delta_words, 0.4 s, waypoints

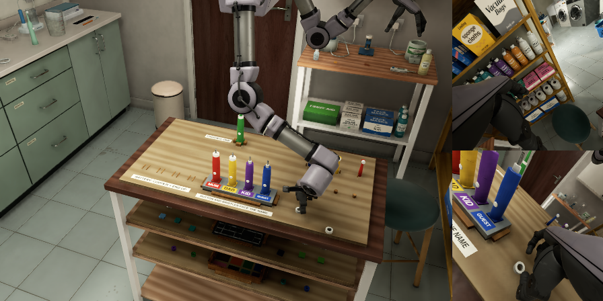R 253 912 967, 0 100 0, 10 0 100, 21, tips 16 21 108, 23 71 110, 5 43 74, -11 40 66, -27 38 59. L 683 492 1490, 0 100 0, -94 0 34, 96, tips 15 12 123, 26 -105 124, 5 -106 125, -16 -106 122, -40 -102 103. Base. Camera 953, 0 58 82, 100 0 0

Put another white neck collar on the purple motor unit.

R left 1 down 10 tipaway 0 close 1t500501500i500499500m500500499r500501499l500500500 L right 0 B500500500
